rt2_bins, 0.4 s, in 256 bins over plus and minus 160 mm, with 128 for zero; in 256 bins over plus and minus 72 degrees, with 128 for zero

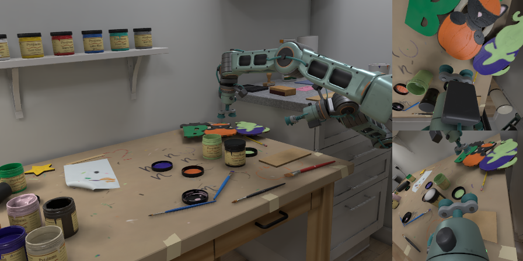R 502 148 125, 81 45 -39, 37 -89 -26, 40. L 763 203 109, 17 -4 -98, -30 -95 -1, 40. Camera -271 1084 443, 79 -55 -27, -59 -81 -5

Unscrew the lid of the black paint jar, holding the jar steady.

0 108 118 136 144 109 144 0 99 148 139 130 130 99 0
